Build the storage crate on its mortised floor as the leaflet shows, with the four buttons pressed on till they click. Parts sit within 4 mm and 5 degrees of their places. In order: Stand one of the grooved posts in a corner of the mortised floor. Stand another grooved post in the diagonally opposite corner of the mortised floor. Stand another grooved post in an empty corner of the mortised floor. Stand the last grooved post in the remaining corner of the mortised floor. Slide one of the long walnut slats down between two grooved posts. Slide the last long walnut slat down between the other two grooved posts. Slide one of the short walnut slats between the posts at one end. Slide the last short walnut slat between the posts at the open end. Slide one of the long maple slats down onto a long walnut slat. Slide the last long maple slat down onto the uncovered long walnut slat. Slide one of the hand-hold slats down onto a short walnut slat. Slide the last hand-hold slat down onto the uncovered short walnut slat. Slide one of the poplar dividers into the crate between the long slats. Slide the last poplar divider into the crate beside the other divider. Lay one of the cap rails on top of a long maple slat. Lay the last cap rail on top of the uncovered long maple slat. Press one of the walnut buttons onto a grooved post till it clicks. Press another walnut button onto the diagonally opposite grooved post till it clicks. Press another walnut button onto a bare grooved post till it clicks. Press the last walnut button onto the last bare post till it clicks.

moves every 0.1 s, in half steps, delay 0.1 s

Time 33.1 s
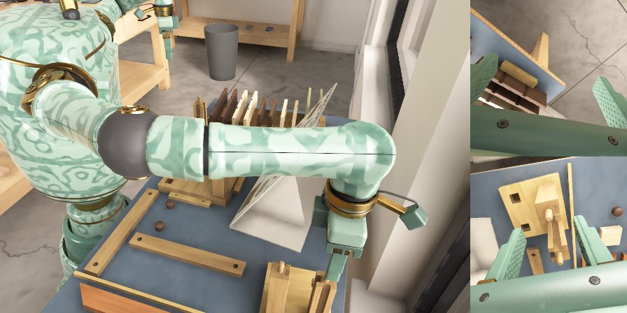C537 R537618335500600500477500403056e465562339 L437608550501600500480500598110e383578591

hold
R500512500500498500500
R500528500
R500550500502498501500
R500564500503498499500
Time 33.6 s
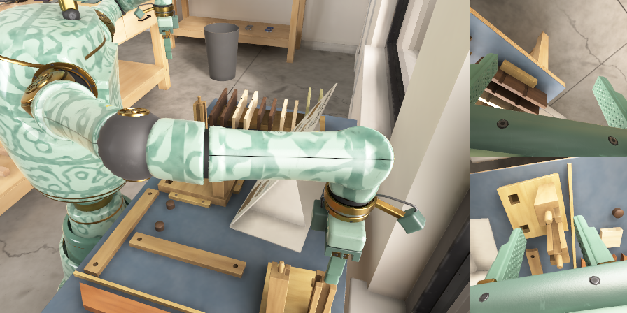C537 R537622335500600500478500402056e465565339 L437608550501600500480500598110e383578591

R500568500
R500564500
R500550500
R498536499
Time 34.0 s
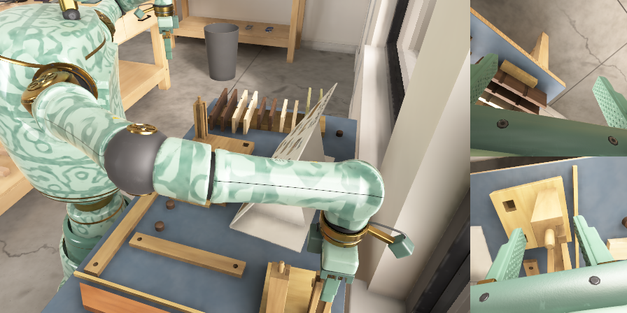C537 R537634335500600501479501402056e466570338 L437608550501600500480500598110e383578591

R497524501
R499518502
R500510500
hold
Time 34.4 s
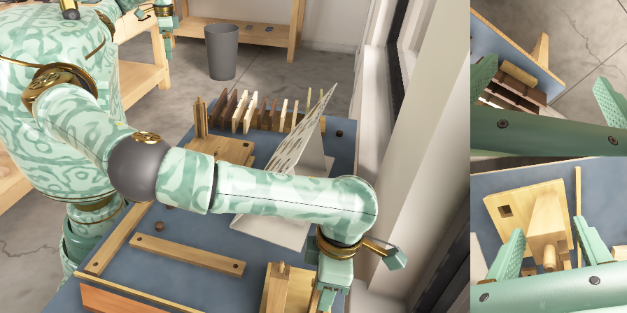C537 R537641335500600501479501402056e466572338 L437608550501600500480500598110e383578591

hold
hold
hold
R498500499500500500460
R498500499500500500460
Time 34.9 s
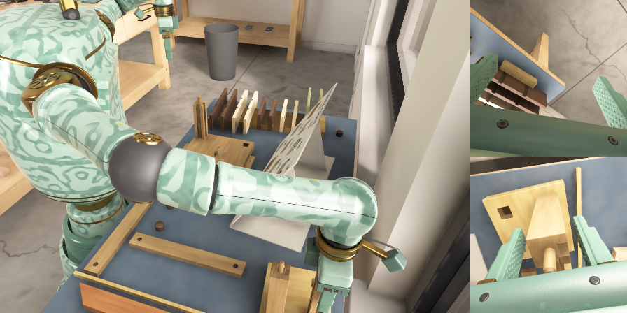C537 R537641335500600501479501402055e466572338 L437608550501600500480500598110e383578591

R500498500500500500460
R499498502
R499496502
R498484499
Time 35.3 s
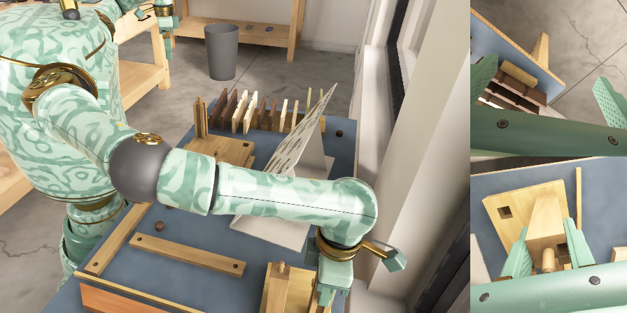C537 R537641335500600501479501402034e466572338 L437608550501600500480500598110e383578591

R498466499
R500448500
R499436502
R497418505
